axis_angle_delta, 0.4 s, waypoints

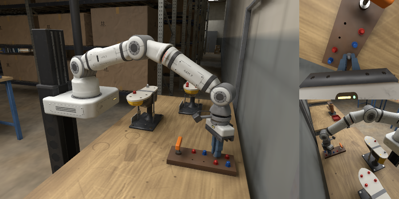R 759 -215 37, 0 0 -100, -51 86 0, 13. Camera 717 -894 442, -29 91 -30, 95 31 0

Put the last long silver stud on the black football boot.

position: -0.5 0.4 3.5; rotation: 0.04 -0.16 0.99 1.5; gripper: 0.0
